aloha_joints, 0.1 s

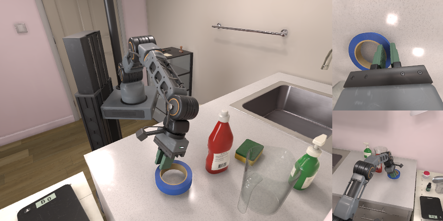R joints 60 50 63 -25 65 -90, 298 -553 54, -30 -24 -92, -64 77 1, 15. Torso joints 499. Camera 363 -975 498, -10 85 -51, 99 10 -3
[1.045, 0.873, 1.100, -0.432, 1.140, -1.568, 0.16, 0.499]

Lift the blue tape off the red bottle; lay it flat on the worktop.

[1.045, 0.893, 1.110, -0.437, 1.113, -1.555, 0.00, 0.499]
